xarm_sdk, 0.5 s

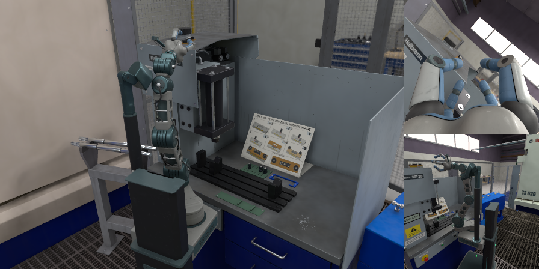R 351 163 803, 95 25 21, 25 -97 0, 58, tips 0 -38 157, 39 0 158, 0 39 157, -39 0 158. Base. Camera -967 -645 1034, 80 43 -42, 46 -89 -4
arm.set_servo_cartesian([350.9, 163.2, 803.2, -0.2, -77.7, -165.0])
arm.set_gripper_position(308)
arm.move_thumb(0.0, -38.5, 157.3)
arm.move_index(38.5, 0.0, 157.8)
arm.move_middle(0.0, 38.7, 156.8)
arm.move_ring(-39.0, 0.0, 157.6)
base.move(0.0, 0.0, 0.0)

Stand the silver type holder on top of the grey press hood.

finish()
